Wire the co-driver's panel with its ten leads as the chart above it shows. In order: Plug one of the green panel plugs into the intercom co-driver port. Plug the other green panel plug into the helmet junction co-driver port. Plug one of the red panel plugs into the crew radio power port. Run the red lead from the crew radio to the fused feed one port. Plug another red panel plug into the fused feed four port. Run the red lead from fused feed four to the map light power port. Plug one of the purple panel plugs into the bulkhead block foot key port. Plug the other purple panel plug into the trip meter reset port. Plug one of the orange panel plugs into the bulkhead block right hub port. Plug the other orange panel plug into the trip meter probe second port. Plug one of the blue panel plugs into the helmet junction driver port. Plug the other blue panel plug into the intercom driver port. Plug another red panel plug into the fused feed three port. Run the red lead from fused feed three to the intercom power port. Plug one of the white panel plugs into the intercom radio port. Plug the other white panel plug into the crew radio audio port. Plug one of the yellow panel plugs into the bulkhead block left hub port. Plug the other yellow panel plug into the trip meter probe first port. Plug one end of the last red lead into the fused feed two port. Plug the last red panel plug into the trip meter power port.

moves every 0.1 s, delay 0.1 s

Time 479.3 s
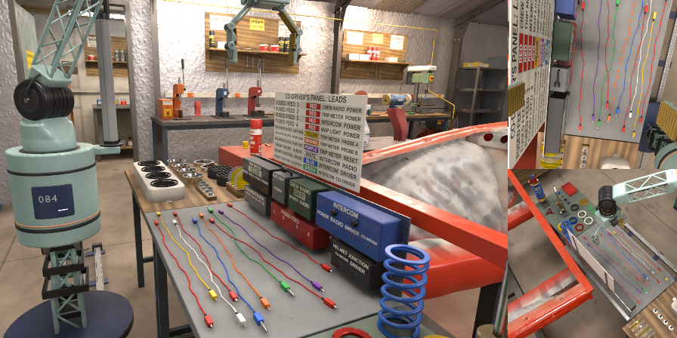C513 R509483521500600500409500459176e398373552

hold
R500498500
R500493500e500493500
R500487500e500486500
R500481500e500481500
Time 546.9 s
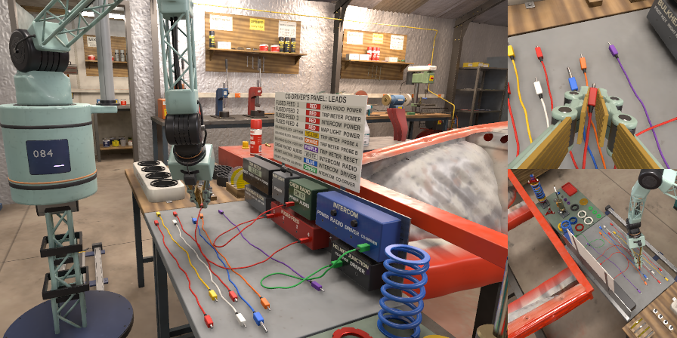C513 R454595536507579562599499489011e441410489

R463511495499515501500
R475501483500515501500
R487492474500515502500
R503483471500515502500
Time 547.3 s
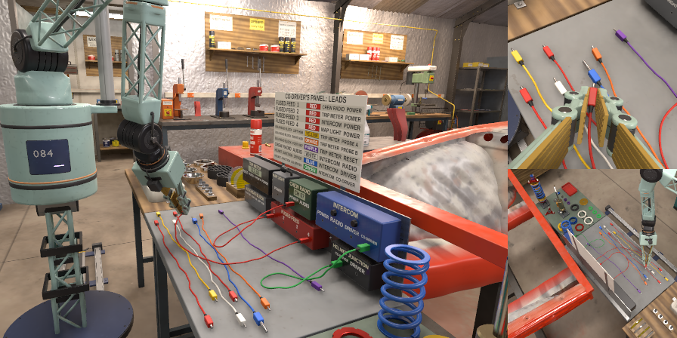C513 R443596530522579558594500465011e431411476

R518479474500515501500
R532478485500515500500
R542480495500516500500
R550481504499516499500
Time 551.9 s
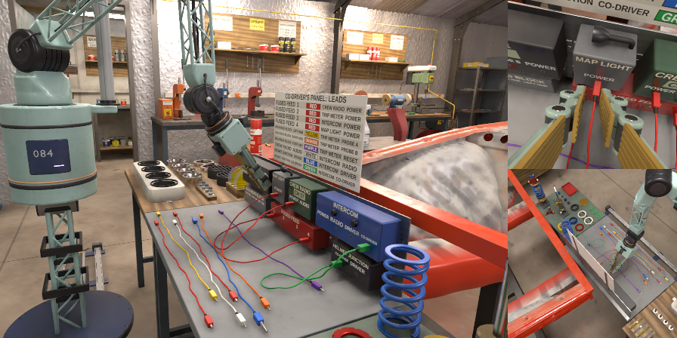C513 R507573538553579530551499414022e445390519

R469497506501483501500
R468501508501481501500
R468504510501480501500
R468505510502480501500
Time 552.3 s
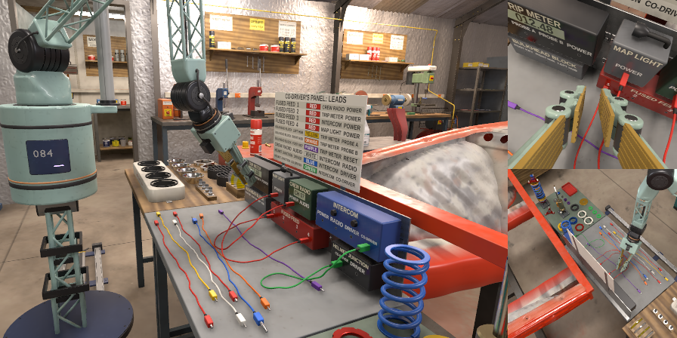C513 R495573540545579541569498427022e442389514

R467504510502481501500
R469504510501481501500
R472506512501480501500
R477510515501480502500
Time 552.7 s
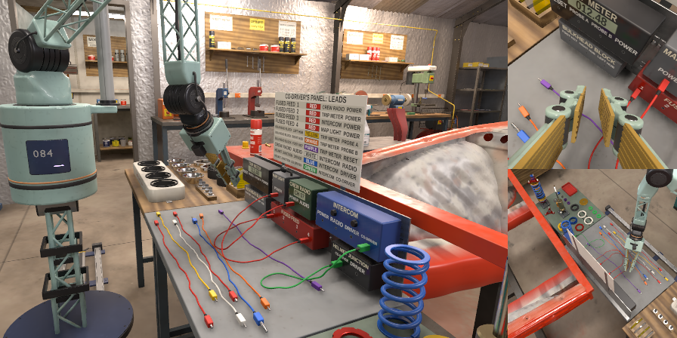C513 R480575545531579553588498452022e441391508

R483513517501480502500
R490517520500480501500
R495520522500481501500
R497521525500481501500
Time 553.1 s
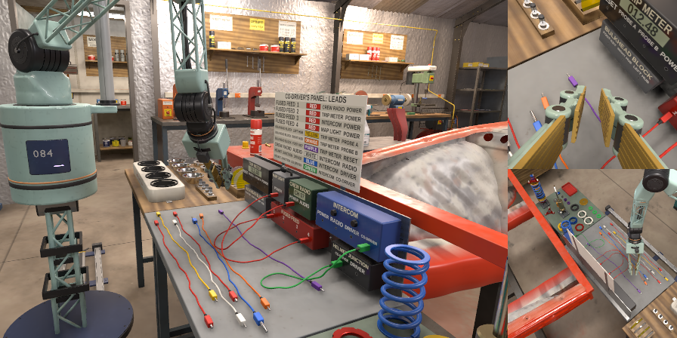C513 R475581554513579560598499479022e447398511

R498522525500482501500
R499522525500482500500
R499522524500482500500
R499522523500482500500
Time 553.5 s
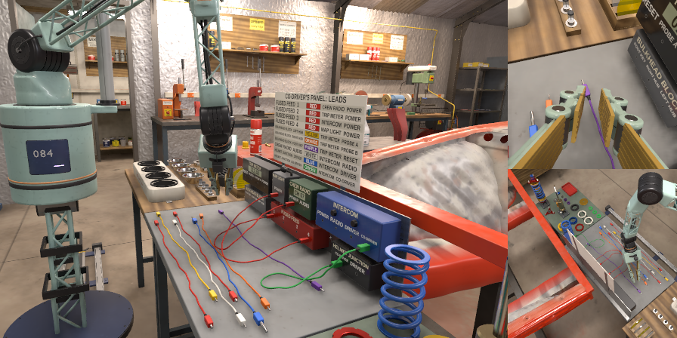C513 R474591564496579561600500507022e456409521

R498523521500483500500
R498522517500485500500
R498519513500488500500
R498514509499492500500
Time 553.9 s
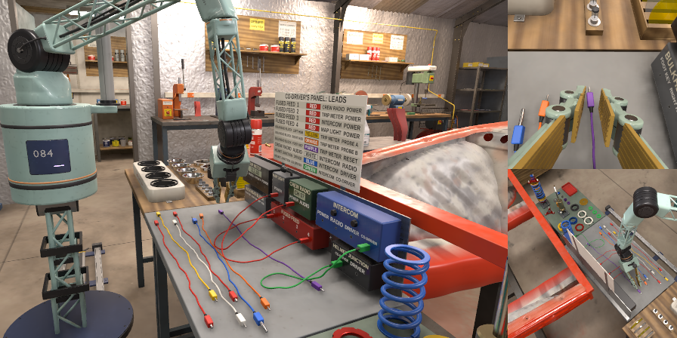C513 R474599572482578560596500528022e462417528

R499509505499495499500
R499505502
hold
hold
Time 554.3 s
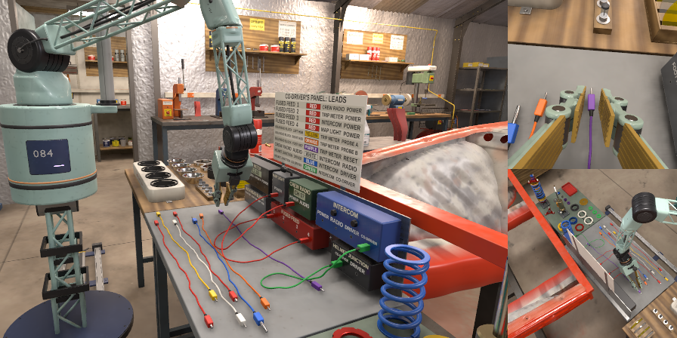C513 R473603573478579558594500535022e465422532

hold
hold
R500502501500498500500
R500505502500496500500
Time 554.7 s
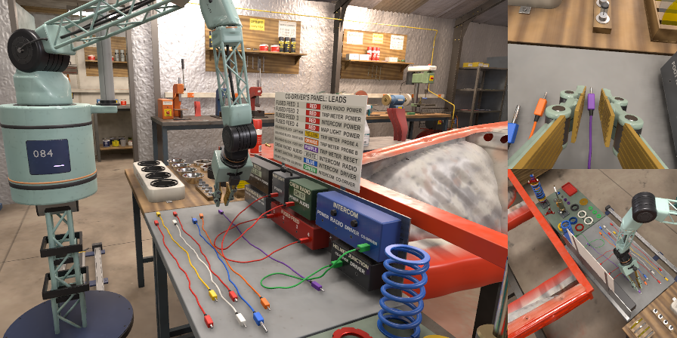C513 R473603573478579557593500535022e465422532

R501510502500494500500
R501513502500493500500
R500515502500495500500
R500514502500497500500
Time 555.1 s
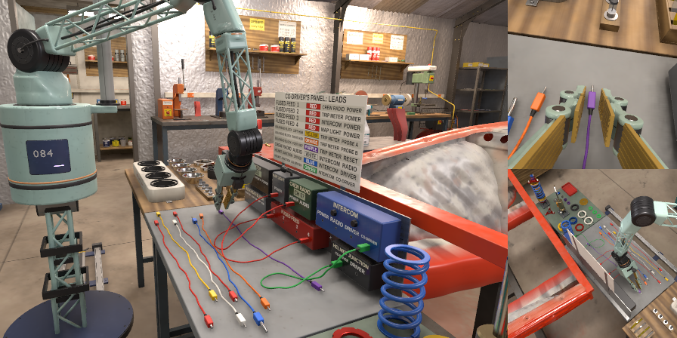C513 R474608574473579556590500543022e467426534

R500510501
R500506500
R500503500
hold
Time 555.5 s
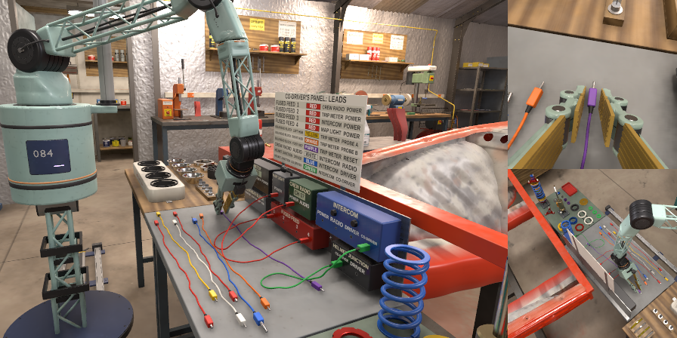C513 R473612575472578555590500545022e469431535

hold
R500500500500500500478
hold
hold
hold
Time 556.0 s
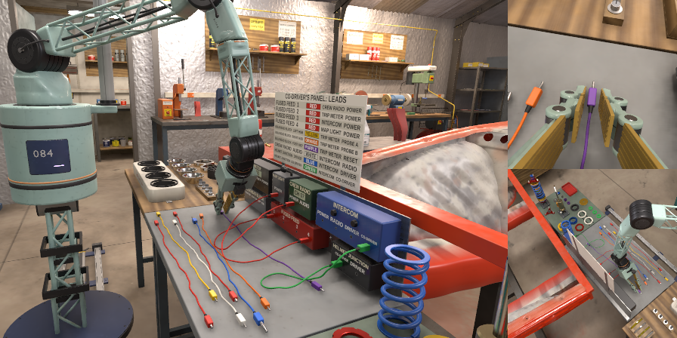C513 R474612575472579555590500544017e469431535

hold
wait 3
R500496500500502500500
R500492500500504500500
R500488501500508500500
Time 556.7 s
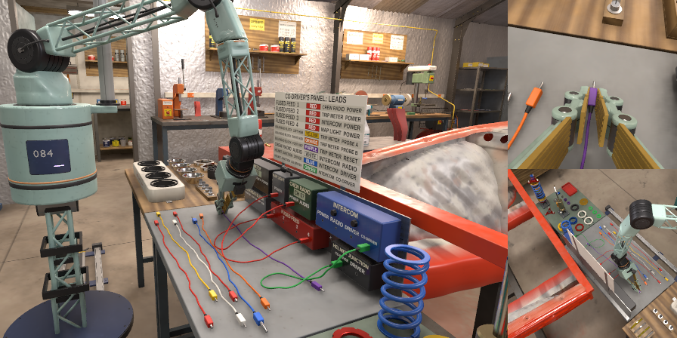C513 R474611575473579556590500543011e469430535

R500486502500511500500
R500485504500515500500
R500487506501517500500
R501491507501519500500
